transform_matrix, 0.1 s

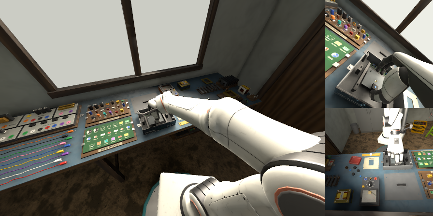R 485 248 38, 4 1 -100, 91 42 4, 71, tips 21 19 177, 34 112 178, 9 112 178, -15 61 79, -31 59 73. Base. Head 4 45. Camera 21 163 606, 70 5 -71, 8 -100 0
matrix: -0.423 0.905 0.037 0.485 0.906 0.423 0.006 0.248 -0.010 0.036 -0.999 0.038; gripper: 0.071; thumb: 0.021 0.019 0.177; index: 0.034 0.112 0.178; middle: 0.009 0.112 0.178; ring: -0.015 0.061 0.079; little: -0.031 0.059 0.073
base: 0.000 0.000 0.000
head: 0.076 0.794

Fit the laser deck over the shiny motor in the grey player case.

matrix: -0.423 0.905 0.036 0.485 0.906 0.423 0.006 0.248 -0.009 0.035 -0.999 0.064; gripper: 0.078; thumb: 0.021 0.017 0.177; index: 0.034 0.116 0.178; middle: 0.009 0.116 0.178; ring: -0.014 0.059 0.082; little: -0.031 0.059 0.075
head: 0.077 0.794
